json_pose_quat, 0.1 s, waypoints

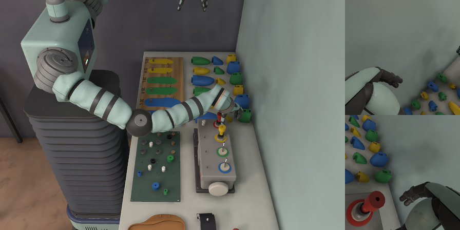R 630 -140 1015, 0 -1 -100, 82 58 0, 60, tips 14 5 105, 20 78 105, 6 78 106. L 471 144 1347, 0 0 -100, -100 0 0, 81, tips 13 10 103, 18 -89 104, 3 -90 105. Base. Camera 411 -997 1873, -1 72 -70, 100 1 0
{"right": {"position": [0.630, -0.140, 1.015], "rotation": [0.000, 0.461, 0.888, -0.003], "gripper": 0.060, "thumb": [0.014, 0.005, 0.105], "index": [0.020, 0.078, 0.105], "middle": [0.006, 0.078, 0.106]}, "left": {"position": [0.471, 0.144, 1.347], "rotation": [0.001, 0.707, -0.707, 0.000], "gripper": 0.081, "thumb": [0.013, 0.010, 0.103], "index": [0.018, -0.089, 0.104], "middle": [0.003, -0.090, 0.105]}, "base": [0.000, 0.000, 0.000]}

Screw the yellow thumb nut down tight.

{"right": {"position": [0.626, -0.134, 1.015], "rotation": [0.000, 0.458, 0.889, -0.001], "thumb": [0.012, 0.004, 0.105], "middle": [0.005, 0.078, 0.106]}}
